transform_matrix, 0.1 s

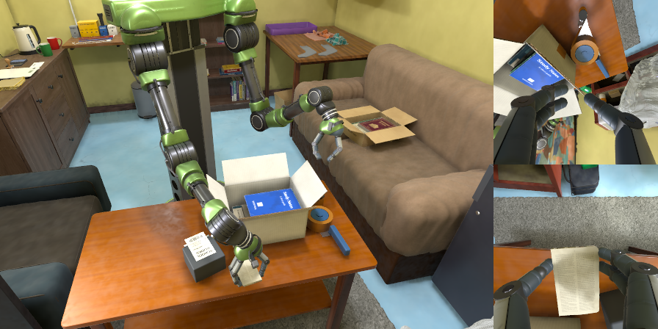R 704 -291 78, 16 -10 -98, -35 -94 4, 62, tips 0 -40 145, 12 40 146, -12 39 146. L 612 179 290, 19 -46 -87, 93 38 0, 24, tips 0 21 145, 12 -20 147, -12 -19 147. Base. Camera 1167 -691 956, -62 53 -58, 66 75 -2
right matrix: 0.923 -0.350 0.159 0.704 -0.338 -0.936 -0.098 -0.291 0.184 0.037 -0.982 0.078; gripper: 0.062; thumb: 0.000 -0.040 0.145; index: 0.012 0.040 0.146; middle: -0.012 0.039 0.146
left matrix: -0.325 0.926 0.191 0.612 0.803 0.377 -0.463 0.179 -0.500 0.003 -0.866 0.290; gripper: 0.024; thumb: 0.000 0.021 0.145; index: 0.012 -0.020 0.147; middle: -0.012 -0.019 0.147
base: 0.000 0.000 0.000

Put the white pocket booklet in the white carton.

right matrix: 0.920 -0.351 0.175 0.708 -0.336 -0.936 -0.108 -0.289 0.202 0.041 -0.979 0.134; gripper: 0.047; thumb: 0.000 -0.031 0.144; index: 0.012 0.033 0.146; middle: -0.012 0.033 0.146
left matrix: -0.325 0.926 0.191 0.612 0.803 0.377 -0.462 0.180 -0.500 0.003 -0.866 0.290; middle: -0.012 -0.020 0.147
